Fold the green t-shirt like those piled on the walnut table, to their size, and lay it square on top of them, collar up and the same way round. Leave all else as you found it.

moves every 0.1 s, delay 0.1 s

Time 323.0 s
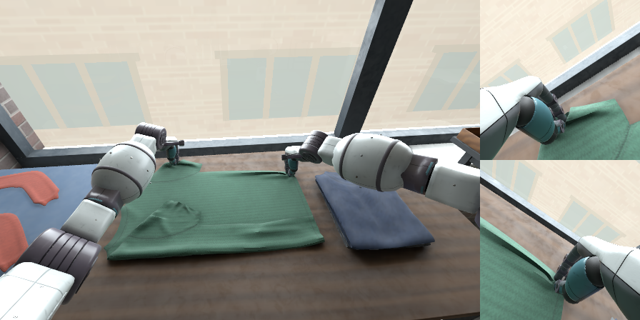C540 R553664424500600501492499600000t523553651i529571654m506567652e625579311 L428665442500600501508501400000t522445649i530434653m506432653e411612302 E495540

R501499499 L500489499500500500500
R501497498501500500500 L500483498502500500500
R501495498502500500500 L500481496502500501500
R500495497502500500500 L500481494502500501500
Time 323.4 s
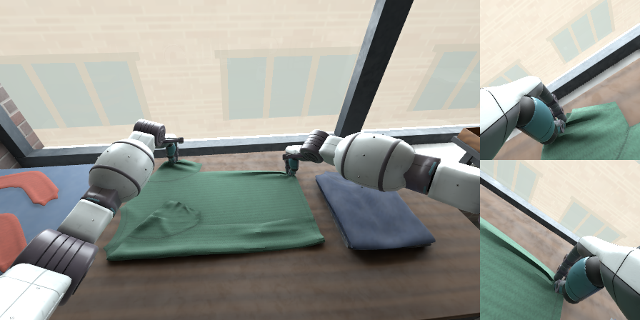C540 R553663423500600501491499600000t523553651i529571654m506567652e626578309 L428660441500600502508502400000t522445649i530434653m506432653e409612301 E495540

R500494497503500500500 L501479493503500500500
R501494496503500500500 L500478491503500500500
R501493495503500501500 L500476488503500500500
R501492495503500501500 L501475486503501500500
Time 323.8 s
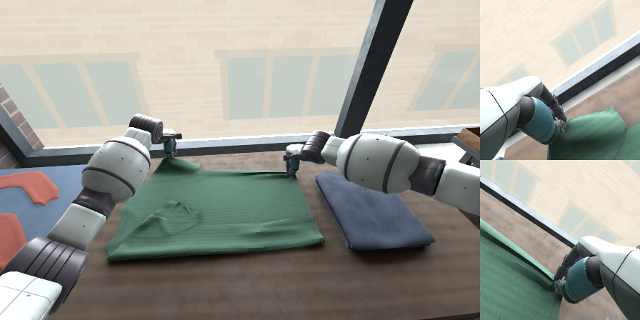C540 R554661422500600505491495599000t523553651i529571654m506567652e629578307 L428651438499600506508506401000t522445649i530434653m506432653e405613298 E495540

R501493493504500500500 L502476482503501500500
R501492493504500500500 L501475479503500500500
R501493491504500500500 L502476474503500500500
R502493490504500500500 L501476471504500501500
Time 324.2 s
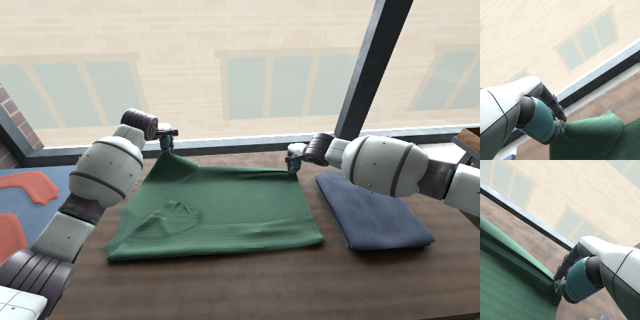C540 R554657420499599511492489599000t523553651i529571654m506567652e632578304 L429641431499599511508511401000t522445649i530434653m506432653e399616292 E495540

R502495488504500501500 L502479467504500500500e479509477
R501495487505500501500 L503481465504500500500
R501496486505500500500e512499488 L504484462504500500500
R501496485505500500500 L504487459504500500500
